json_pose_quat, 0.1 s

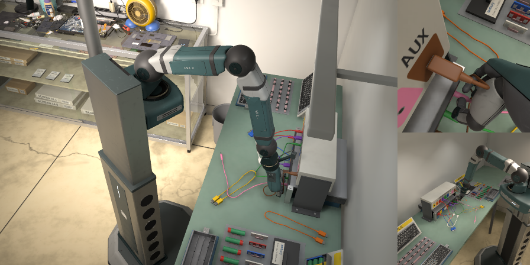R 345 -465 54, 67 1 -74, -66 -45 -60, 4, tips 17 33 106, 18 61 107, 7 43 70. Base. Camera -527 -981 1255, 46 56 -69, 77 -63 0
{"arm": {"position": [0.345, -0.465, 0.054], "rotation": [0.192, -0.795, 0.486, -0.307], "gripper": 0.004, "thumb": [0.017, 0.033, 0.106], "index": [0.018, 0.061, 0.107], "middle": [0.007, 0.043, 0.070]}, "base": [0.000, 0.000, 0.000]}

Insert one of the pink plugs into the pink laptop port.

{"arm": {"position": [0.340, -0.459, 0.058], "rotation": [0.191, -0.794, 0.490, -0.306], "gripper": 0.013, "thumb": [0.018, 0.026, 0.107], "index": [0.018, 0.067, 0.108], "middle": [0.007, 0.043, 0.073]}}
